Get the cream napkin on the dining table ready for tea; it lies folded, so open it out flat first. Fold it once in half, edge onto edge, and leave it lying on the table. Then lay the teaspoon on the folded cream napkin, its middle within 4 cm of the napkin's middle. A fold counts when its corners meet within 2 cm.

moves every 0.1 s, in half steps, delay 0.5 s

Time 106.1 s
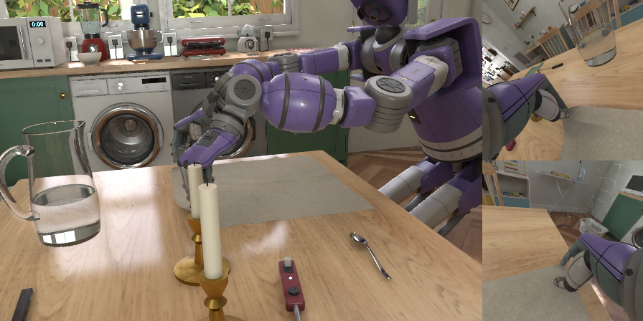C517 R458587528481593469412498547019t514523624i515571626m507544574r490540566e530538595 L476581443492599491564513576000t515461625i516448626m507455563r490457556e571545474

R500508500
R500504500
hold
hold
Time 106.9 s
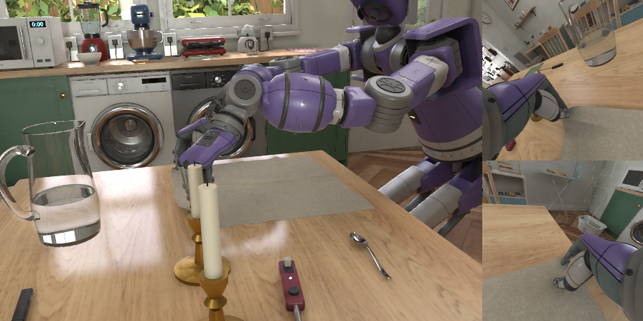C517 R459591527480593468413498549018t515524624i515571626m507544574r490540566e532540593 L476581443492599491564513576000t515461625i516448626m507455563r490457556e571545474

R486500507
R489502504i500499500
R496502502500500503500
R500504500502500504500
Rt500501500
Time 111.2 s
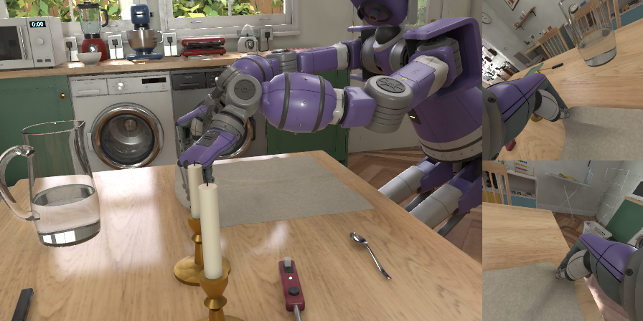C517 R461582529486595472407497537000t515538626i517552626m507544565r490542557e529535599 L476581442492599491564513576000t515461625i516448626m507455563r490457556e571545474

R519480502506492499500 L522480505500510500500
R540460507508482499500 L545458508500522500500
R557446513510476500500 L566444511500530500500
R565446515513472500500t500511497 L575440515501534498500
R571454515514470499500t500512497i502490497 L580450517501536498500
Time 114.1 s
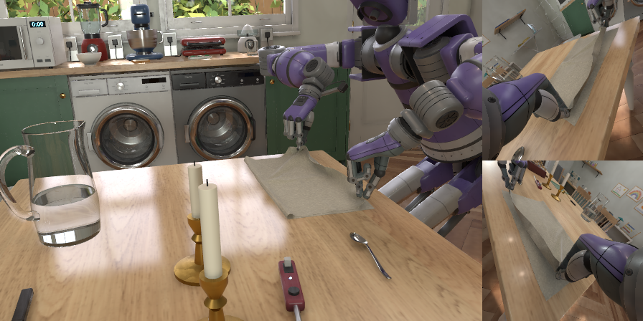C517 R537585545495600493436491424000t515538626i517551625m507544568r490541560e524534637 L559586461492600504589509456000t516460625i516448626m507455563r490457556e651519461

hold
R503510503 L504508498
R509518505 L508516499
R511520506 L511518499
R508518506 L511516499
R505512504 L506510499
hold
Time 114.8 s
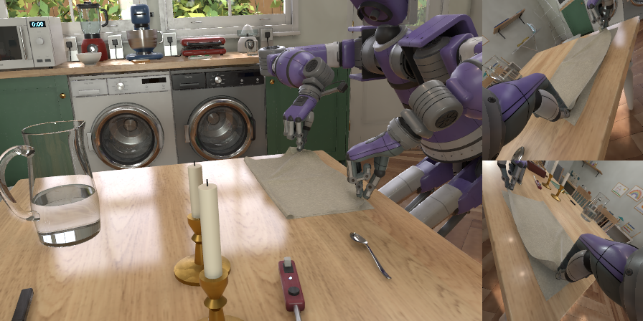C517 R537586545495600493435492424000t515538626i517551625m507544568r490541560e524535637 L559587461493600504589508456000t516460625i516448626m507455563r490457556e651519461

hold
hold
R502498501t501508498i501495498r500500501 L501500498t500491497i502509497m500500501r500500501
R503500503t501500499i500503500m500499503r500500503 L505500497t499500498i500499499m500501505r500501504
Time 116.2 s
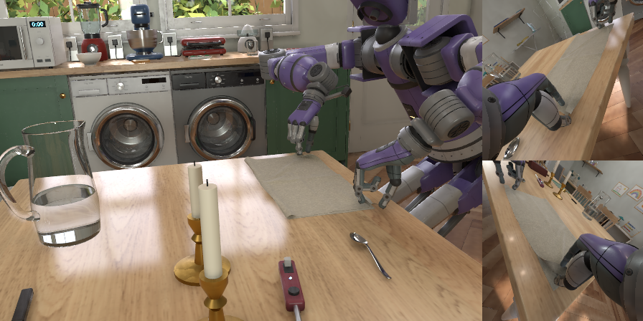C517 R540588548495600493435491424014t515526625i515568625m507544575r490540566e525537639 L564590459492600504589509456016t515475624i515431625m506457573r490460565e654518462

R498476499 L495452475500486500500
R500482497 L490462455500476497500
L488472449500472497500
R500498500 L486478447500470497500
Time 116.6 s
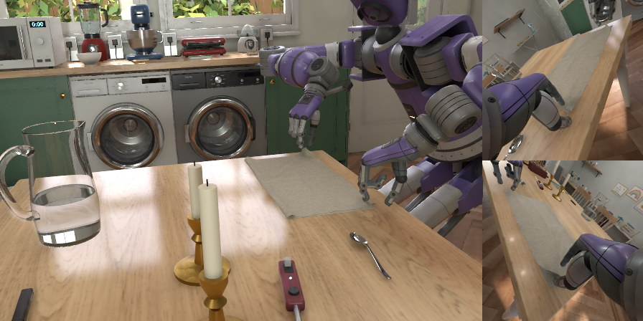C517 R541583549495600493435491424014t515526625i515568626m507544575r490540566e524533639 L566586458492600504589509456016t515475624i515431625m506457574r490459566e656517464

L488482454500474497500
L491486464498480499500
L495492481498488499500
hold
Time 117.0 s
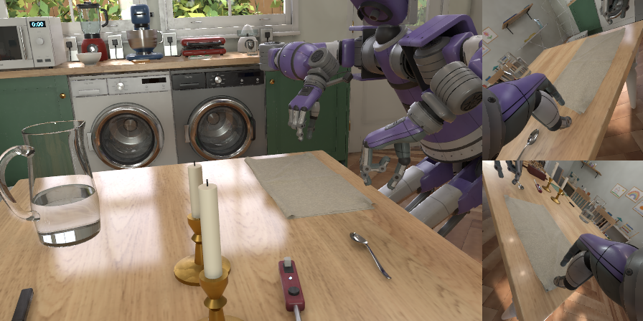C517 R541578549495600493435492424014t515526625i515568626m507544575r490540566e524531639 L564577451493600503594507468016t515475624i515431625m506457574r490459566e656514464

L500500500
hold
hold
Lt500504501i500495501m500500504
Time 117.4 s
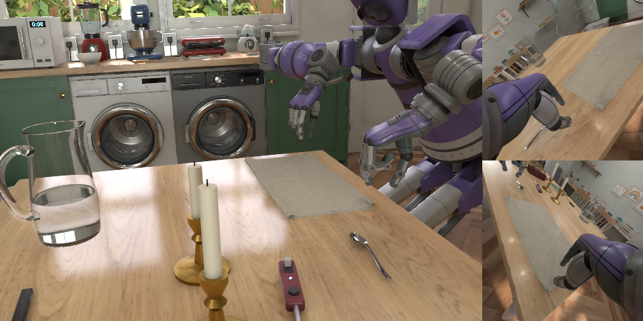C517 R541578549495600493435492424014t515526625i515568626m507544575r490540566e524531639 L562573442495600501599506485016t515475624i515431625m506457574r490459566e655513463

Lt500515502i500485502m499496521
Lt500528501i503473501m498475543
Lt500531498i506470498m499451545
Lt500523497i504479497m499443529
Li506489497m502464508
Lm502480500
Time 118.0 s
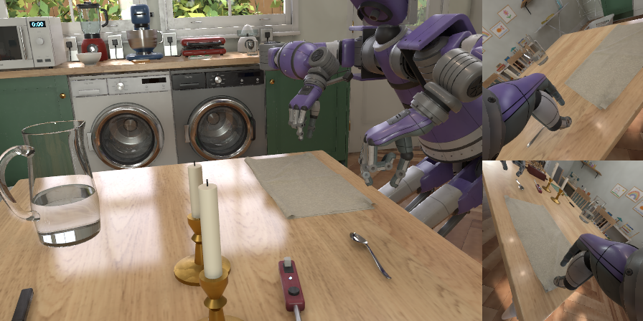C517 R541578549495600493435492424014t515526625i515568626m507544575r490540566e524531639 L562573442495600501599505486019t515477624i515428626m506457577r490459566e655513463

hold
hold
hold
hold
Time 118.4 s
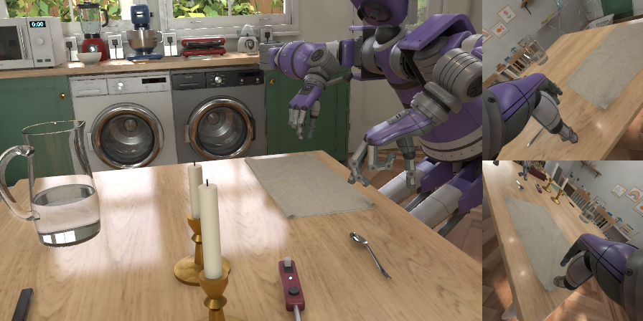C517 R541578549495600493435492424014t515526625i515568626m507544575r490540566e524531639 L562573442495600501599505486094t515509624i520396625m504405626r490459566e655513463

hold
hold
hold
hold
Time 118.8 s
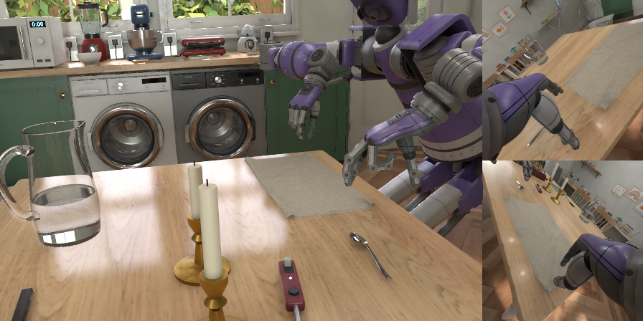C517 R541578549495600493435492424014t515526625i515568626m507544575r490540566e524531639 L562573442495600501599505486096t515512623i523397625m506394625r490459566e655513463

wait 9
R484484513501502498500e504480517 L491502480500494500500t500494501i501500500m500502500
R469468529504506498500 L481504461500488497500t500488501i500506500m500507500
R457460545504510498500 L475504451500484497500t500484501i500510500m500512500
R449460559503512497500 L474504447500482497500t500487500i500509499m500512500
R442470574503514497500 L475504443498480496500t500488500i500509499m500512500
R441484581503514497500 L475504443498482496500t500486500i500511500m500512500
R441488584501516498500 L473506444500482497500t500484500i500513500m500512500
R443490582501516498500 L475512448500482497500t500487500i500513500m500512500
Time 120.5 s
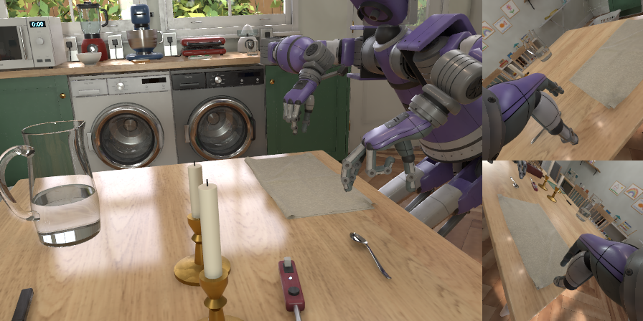C517 R535573555496600495432494427014t515526625i515568626m507544575r490540566e526525646 L559574434496600501600504494084t515501624i523404626m506400625r490459566e650515461

R444492581503516500500e545498568 L479522457498484499500t500491500i500512500m500512500
R449494575502514501500e544496557 L483530468498486499500t500499500i500510500m500512500
R460494561500512500500 L489532475498490499500t500499500i500505500m500505500
R469496544501508498500 L491530482497492500500t500501500i500501500m500502500
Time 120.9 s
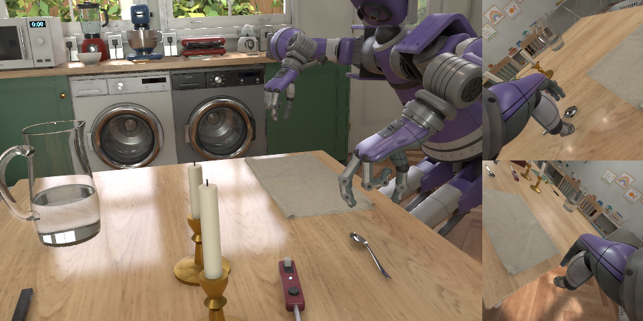C517 R521567575497600497423496436014t515526625i515568626m507544575r490540566e534524666 L552575420499600501600501510048t515482624i524420625m506418625r490459566e641520457

R484498523 L495520491t501496499i500501499m500501499r500500499
L498506496500498500500t500499500i500501500m500503500r500500501
Lt500498500m500502500r500501500
R500500500 Lt500495499i500503500m500503499r500500498
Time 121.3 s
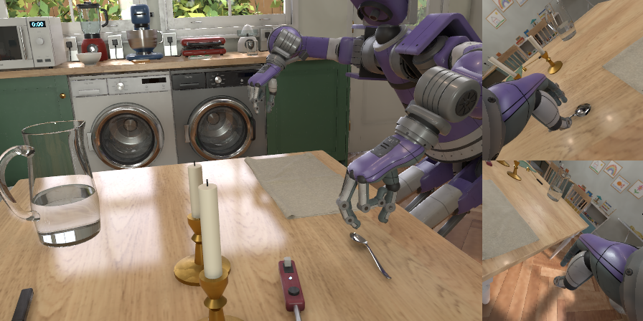C517 R511566588497600498418496443014t515526625i515568626m507544575r490540566e544524679 L549581414500600501598500518032t515477624i524430625m506429626r490459566e635526455

L499502502t500499500i500499500m500501500r501500500
L499514502i500500501r500500501
L499528502i500499501
L500530500i500501500
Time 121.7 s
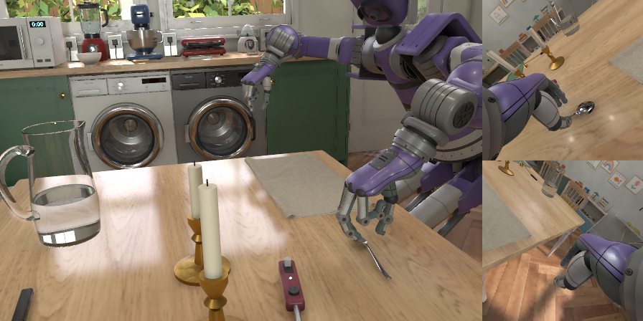C517 R509566591498600498417497444014t515526625i515568626m507544575r490540566e545524680 L549583413500600500598500521029t515475624i524431625m506431625r490460566e634527455

L498524499
L500520500
L500516500
L500510500
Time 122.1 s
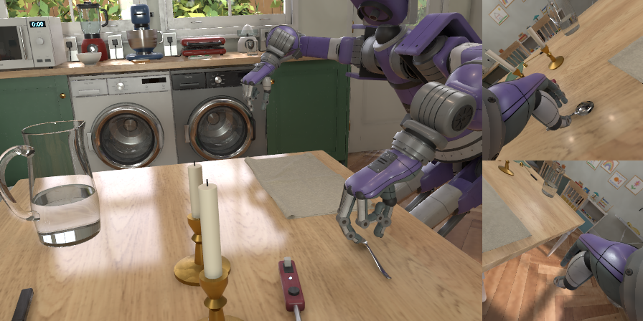C517 R509566592498600498417497444014t515526625i515568626m507544575r490540566e545524680 L548586413500600500598500521027t515474624i524431626m506432625r490460566e634527455

hold
hold
hold
L501498498t500496500i500505500m500505500
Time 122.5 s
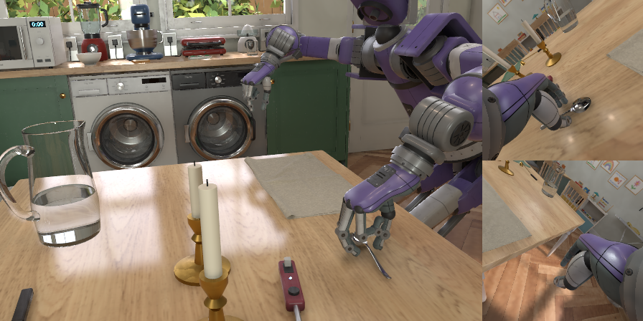C517 R509566592498600498417497444014t515526625i515568626m507544575r490540566e545524680 L548591413500600500598500521027t515474624i524432625m506432625r490460566e633529455

L500498497
L500500497t500496500i500505500m500505500
Lt500496500i500505500m500505500
Li500505500m500505500
Lt500497500i500505500m500505500
Lt500496500i500506500m500505500
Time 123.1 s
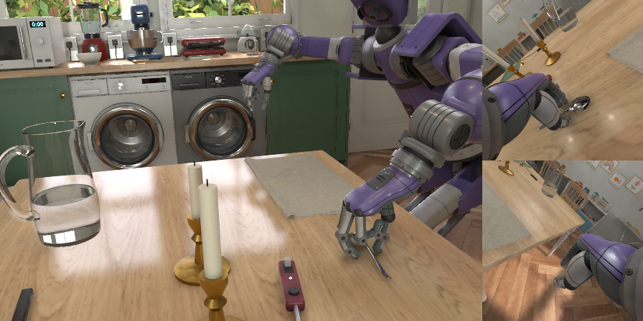C517 R509566591498600498417497444014t515526625i515568626m507544575r490540566e545524680 L548591413500600500598500521023t515472624i524434625m506434625r490460566e633529455

Lt500496500i500506500m500505500
Lt500496500i500506500m500505500
Lt500496500i500505500m500505500
Lt500499499i500502499m500501499
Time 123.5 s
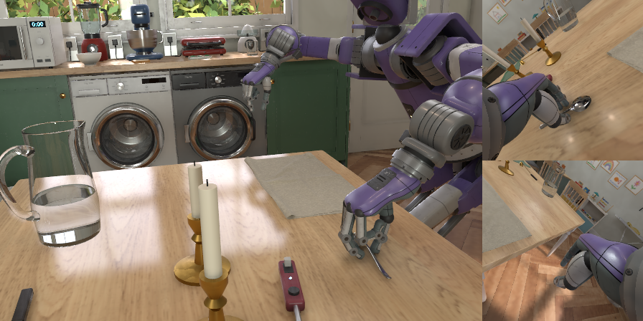C517 R509566591498600498417497444014t515526625i515568626m507544575r490540566e545524680 L548591412500600500598500521012t515468624i524441626m506441625r490460566e633529455

Lt500495498i499503498m500502498r500500498
Lt500494498i499503498r500500497
Lt501491498m500504499
Lt502492498i500499500r500500497
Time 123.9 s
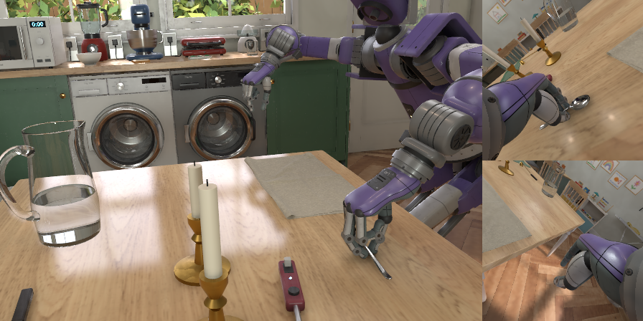C517 R509566591498600498417497444014t515526625i515568626m507544575r490540566e545524680 L548591412500600500598500521003t515465624i524447626m506446626r490460566e633529455

Lr500500497
L500496500
L500482503r500499498
L499466507
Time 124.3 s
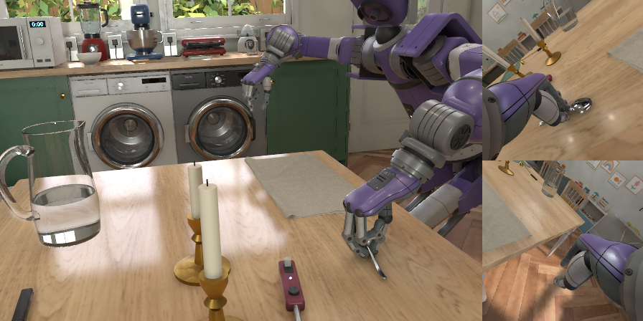C517 R509566591498600498417497444014t515526625i515568626m507544575r490540566e545524680 L548591412500600500598500521002t514466624i523451625m506447625r490460564e633529455

L498452509
L498450509t501494499i501499500r500499499
L499470504t501495499
L500490503t501495499m500501500
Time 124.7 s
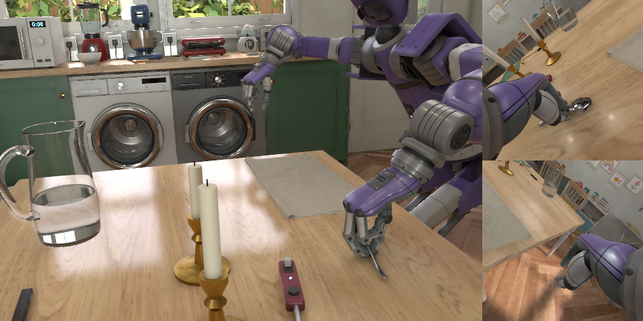C517 R509566591498600498417497444014t515526625i515568626m507544575r490540566e545524680 L548591412500600500598500521001t515465624i523451625m507448625r490460561e633528455

Lt501495499i501500500m500502500
L500500500
L500498503
L495490522501498496500t501494499m499503499
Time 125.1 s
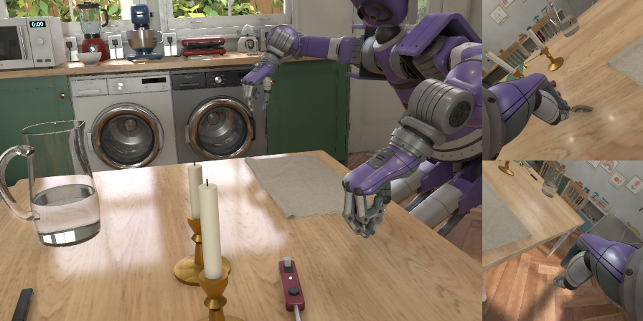C517 R509566592498600498417497444014t515526625i515568626m507544575r490540566e545524680 L548581414500600500598500521000t515461624i523452625m506450625r490458560e635526455

L490482544502494491500
L486476564503492487500t501494498i499501500
L485472578506490484500
L481476586507488482500
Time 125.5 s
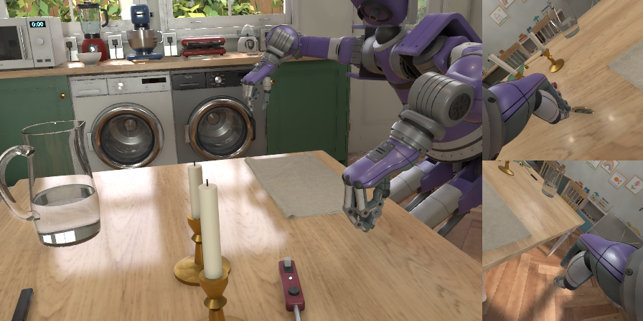C517 R509566591498600498417497444014t515526625i515568626m507544575r490540566e545524680 L548581414500600500598500521000t515460624i524453625m507450625r490458559e635526455

L479482589508486481500i499503499m500503499
L479492589509486479500
L480498590509486479500
L480500590511484480500e443532497
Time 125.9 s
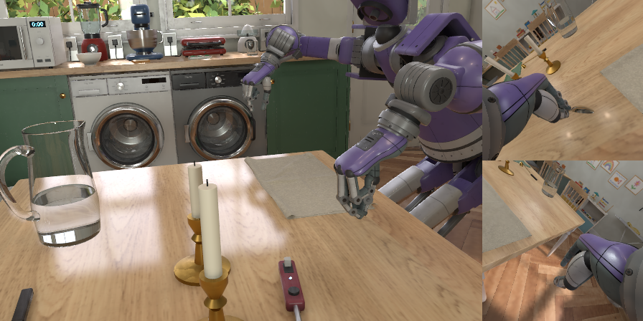C517 R509566591498600498417497444014t515526625i515568626m507544575r490540566e545524680 L546576425508600502596492525000t515459624i524452625m506451625r490458559e635525455

L479500592511484480500e438530500
L477500590509486479500e431536505
L480504590509486479500e427536510
L482504588511486480500e430528512
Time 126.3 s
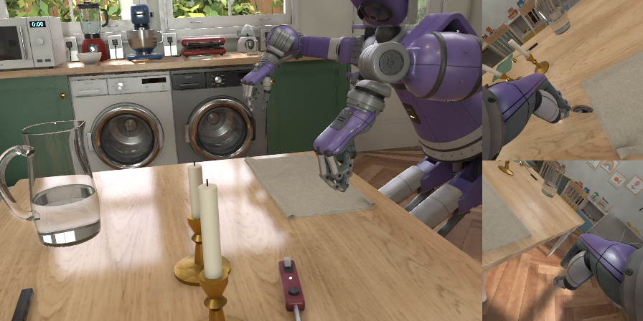C517 R509566591498600498417497444014t515526625i515568626m507544575r490540566e545524680 L542573445522597509591476534000t515459624i524452625m506451625r490458559e626532454

L480506590511486480500t501495499
L482510578508486484500
L486514571509488486500t501494499i499503499e450512516
L489520564507490488500e460504514
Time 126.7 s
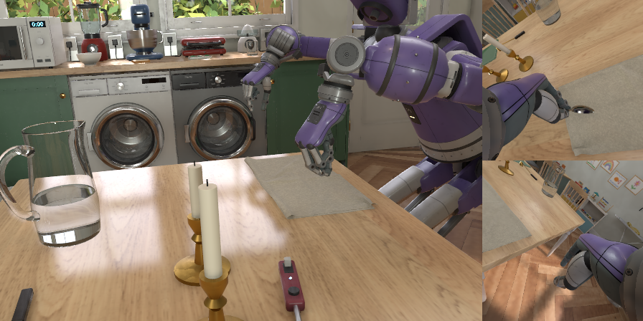C517 R509566591498600498417497444014t515526625i515568626m507544575r490540566e545524680 L538573465534592519582461542000t515460624i524452625m506451625r490458559e612539455

L488522555506492489500e467498512
L488526555508492491500e470500511
L488528555508492491500m500503498e471508513
L490524546506492492500
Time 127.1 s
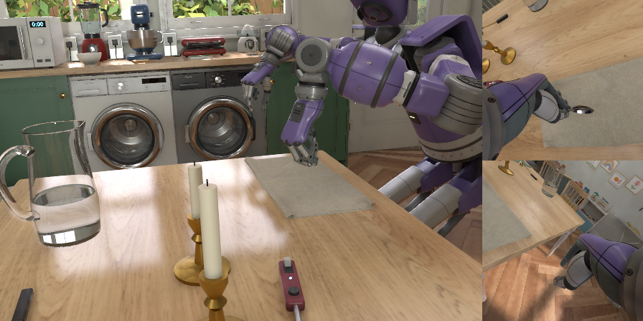C517 R509566592498600498417497444014t515526625i515568626m507544575r490540566e545524680 L535575484543585530571448547000t515460624i524452625m506451625r490458559e598544459

L492518535505494494500
L496512520
L499504507
hold
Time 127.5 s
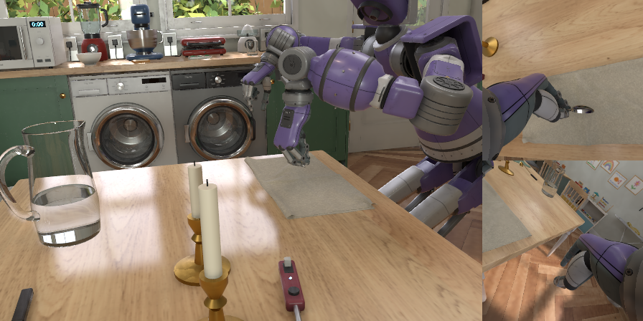C517 R509566592498600498417497444014t515526625i515568626m507544575r490540566e545524680 L532580497548580537563440549000t515459624i524452625m506451626r490458559e591544462

hold
L500514497509498502500
L500526497513498503500
L500528497512500502500
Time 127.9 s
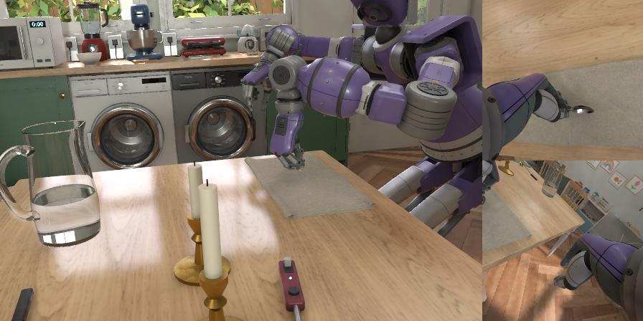C517 R509566591498600498417497444014t515526625i515568626m507544575r490540566e545524680 L531583504550577541559436549000t515459624i524452625m506451625r490458559e588546463

L498524499509500502500
L498518499
L500514500
hold
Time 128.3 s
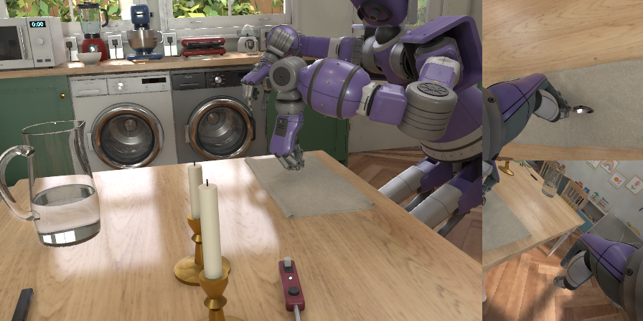C517 R509566592498600498417497444014t515526625i515568626m507544575r490540566e545524680 L531585504549575544559434547000t515459624i524452625m506451625r490458559e590547463

L500502500
hold
hold
Lm500503499
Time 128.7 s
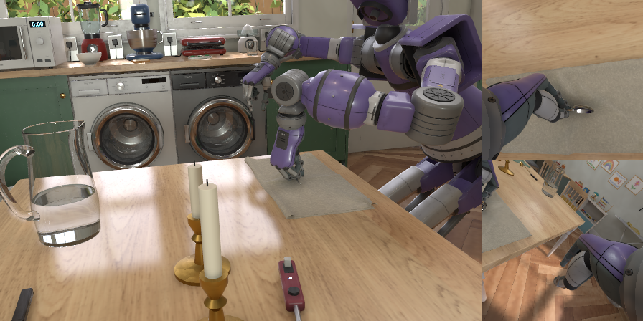C517 R509566591498600498417497444014t515526625i515568626m507544575r490540566e545524680 L531590504548574548560433543000t515459624i524452625m506451625r490458559e592549463

Lt501499499i500498500m500498500r500501501
L500498500t500507500i502489501m500489500r500501504
Lt500512500i501485501m501484500r500501506
Lt500512500i500484500m500483500r500501505
Lm500483501
Lm500483503
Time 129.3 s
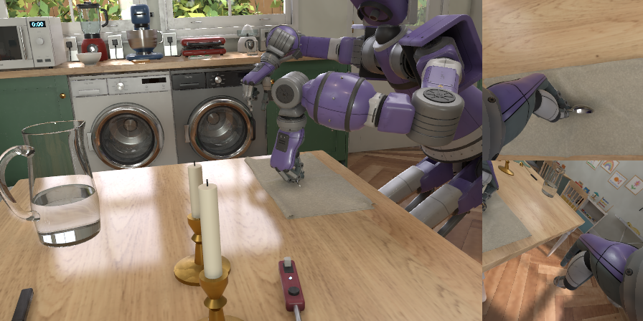C517 R509566591498600498417497444014t515526625i515568626m507544575r490540566e545524680 L531590504548574548560433544000t515460624i524452625m506451625r490458559e592549463

Li500495500m500483504r500500501
Lm500483505
Li500496500m500482505
Lm500481505
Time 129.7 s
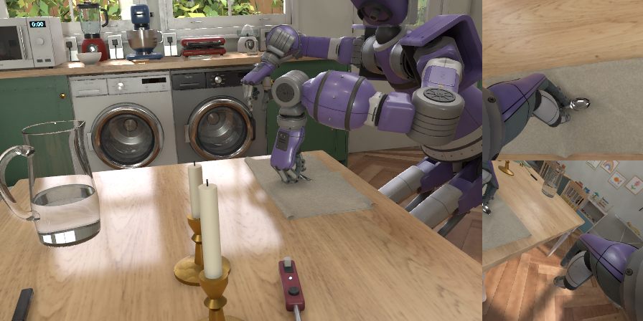C517 R509566592498600498417497444014t515526625i515568626m507544575r490540566e545524680 L531589504548574548560433544015t515471624i524438625m506443622r490460565e592549462

L500508497m500480505
L500506497m501479505
L498506499m501479505
L498506499i500500501
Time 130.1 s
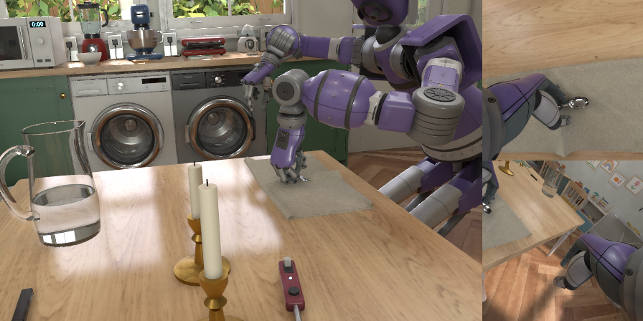C517 R509566592498600498417497444014t515526625i515568626m507544575r490540566e545524680 L531589504547574548560433544020t515472624i524434625m506440622r490460566e592549462

L500506500i500502500m501481504
L500504500m501482504
L498504499
L498504499
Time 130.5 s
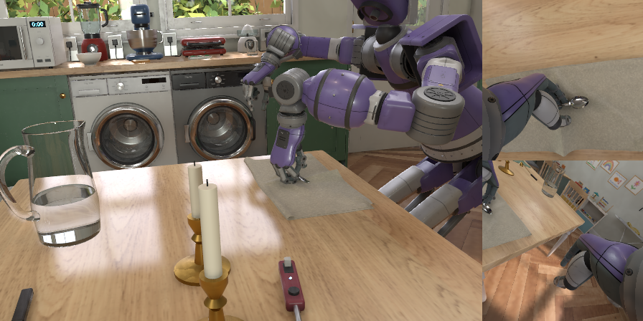C517 R509566592498600498417497444014t515526625i515568626m507544575r490540566e545524680 L531588504547574547560433544024t515473624i524432625m506436624r490460566e591549462

L501504498m501487502
L501504498
Lm500490501
L500506500m500492501
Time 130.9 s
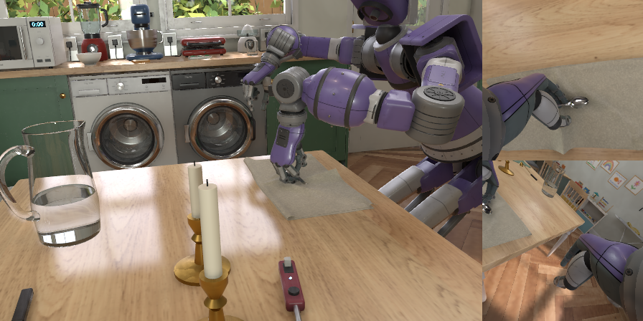C517 R509566592498600498417497444014t515526625i515568626m507544575r490540566e545524680 L531588504547574547560434544026t515473624i524433625m506431626r490460566e591548462

Lm500493501
Lm500494501
Lm500496501
L503504503m500497501
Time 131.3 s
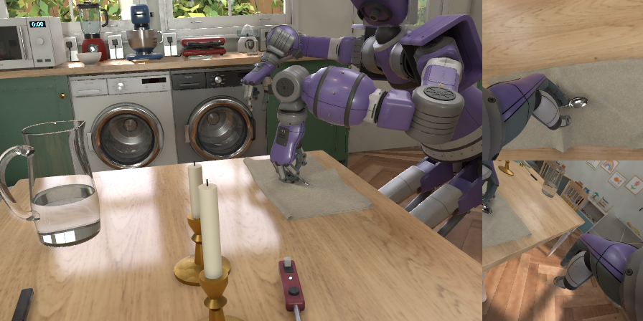C517 R509566592498600498417497444014t515526625i515568626m507544575r490540566e545524680 L531587504547574548560433544027t515473624i524434625m507428627r490460566e591548462

L506504502m500498501
L509504505m500499500
L512504507m499500500
L511504509m500501499
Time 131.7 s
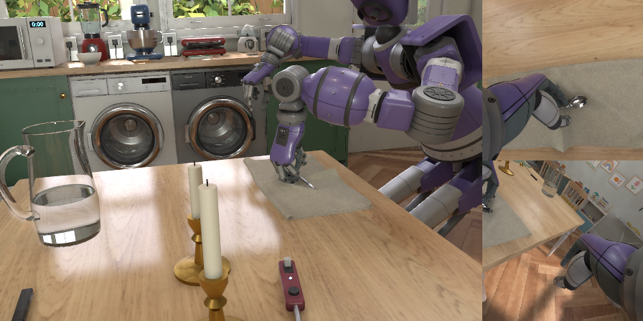C517 R509566592498600498417497444014t515526625i515568626m507544575r490540566e545524680 L531587504547574548560433544027t515473624i524434625m507428627r490460566e591548462

L509504508m500502500
L509504508
L509502505m500502500
L506502502
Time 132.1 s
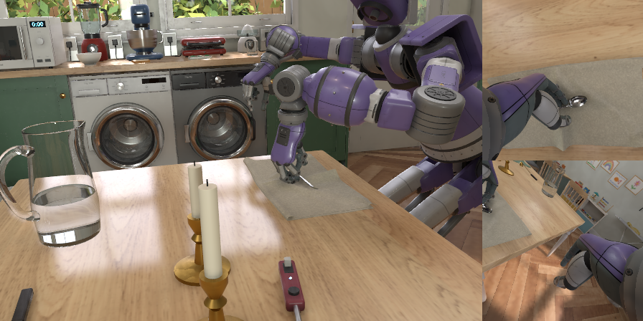C517 R509566592498600498417497444014t515526625i515568626m507544575r490540566e545524680 L532587505547574548560433544027t515473624i524434625m507429627r490460566e592548462

Lm500501499
hold
Lm500501499
hold
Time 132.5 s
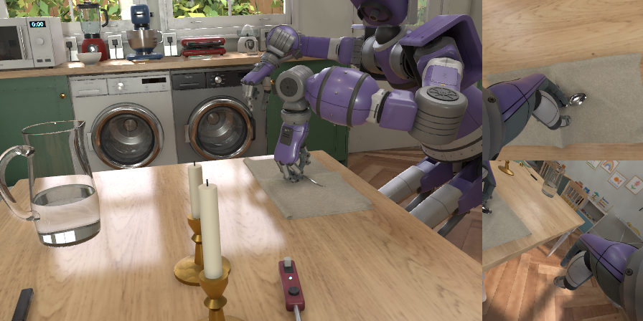C517 R509566591498600498417497444014t515526625i515568626m507544575r490540566e545524680 L534587506548574548560433544025t515473624i524434625m506432626r490460566e593548462

L497500500
L494500498
L494500495
L495498496
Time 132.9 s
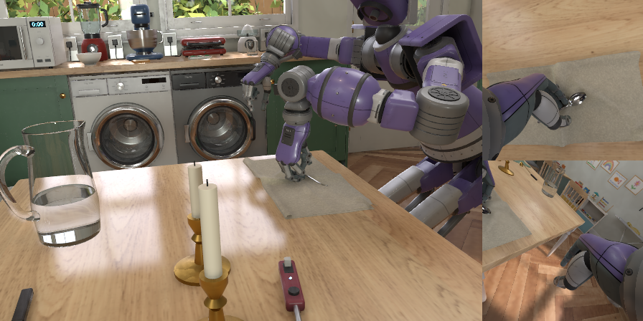C517 R509566591498600498417497444014t515526625i515568626m507544575r490540566e545524680 L534588506548574548560433544024t515473624i524434625m506433625r490460566e593548462

L495492496
L493488496
L493484496
L494476495
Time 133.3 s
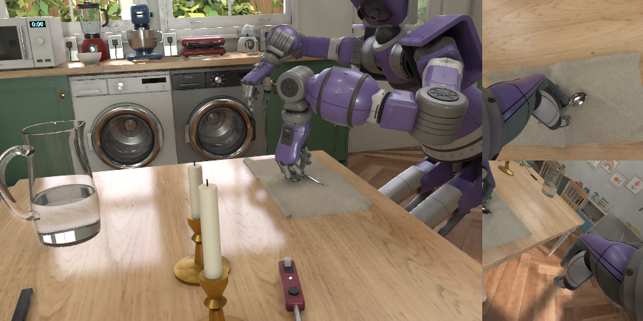C517 R509566591498600498417497444014t515526625i515568626m507544575r490540566e545524680 L533588506548574548560433544024t515473624i524434625m506434625r490460566e593549462

L495460496
L501442493499502502500
L511440470494506508500
L521444443487512515500
